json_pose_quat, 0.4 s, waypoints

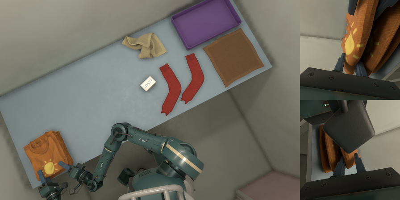R 475 195 891, 95 21 -23, 26 -12 96, 27. L 529 296 887, 93 -24 -28, -26 12 -96, 28. Base. Camera 232 -220 2061, 8 -11 -99, -79 -62 0
{"right": {"position": [0.475, 0.195, 0.891], "rotation": [0.346, 0.544, 0.567, 0.513], "gripper": 0.027}, "left": {"position": [0.529, 0.296, 0.887], "rotation": [0.378, -0.473, 0.645, -0.465], "gripper": 0.028}, "base": [0.000, 0.000, 0.000]}

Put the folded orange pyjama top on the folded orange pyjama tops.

{"right": {"position": [0.451, 0.201, 0.892], "rotation": [0.337, 0.551, 0.568, 0.509]}, "left": {"position": [0.502, 0.303, 0.886], "rotation": [0.372, -0.478, 0.654, -0.453], "gripper": 0.029}}
